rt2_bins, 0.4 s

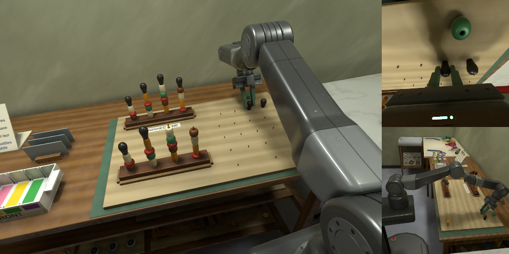R 692 -163 43, -50 5 -86, -9 -100 -1, 24. Base. Camera 16 243 533, 77 -16 -61, -27 -96 -9

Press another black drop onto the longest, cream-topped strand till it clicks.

0 126 130 140 128 128 128 220 128 128 128
